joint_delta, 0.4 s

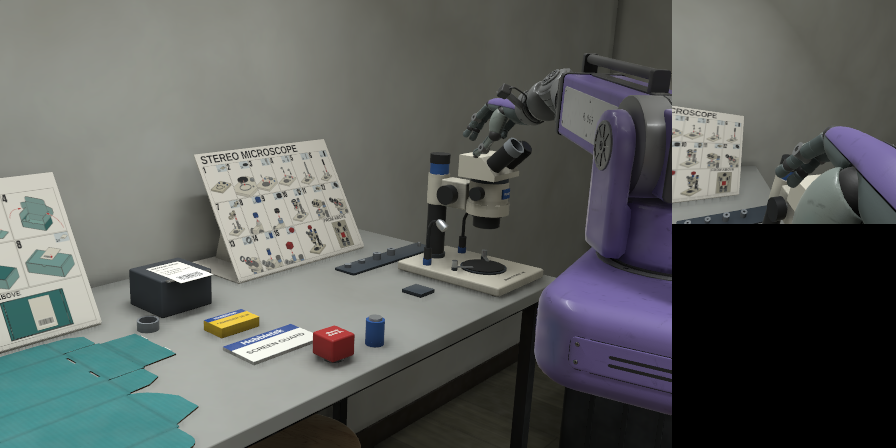R joints 59 93 25 45 -39 -23, 496 -508 331, 58 -2 -81, 54 -74 40, 52, tips 15 14 122, 24 81 123, 6 81 123, -8 31 78, -18 32 70. Torso joints 700. Base. Camera -58 901 530, 51 -82 -24, -85 -53 3

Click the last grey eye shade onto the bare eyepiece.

R373489494354502609499t500501500i500500500m500499500r500500500l501500500 B500500500
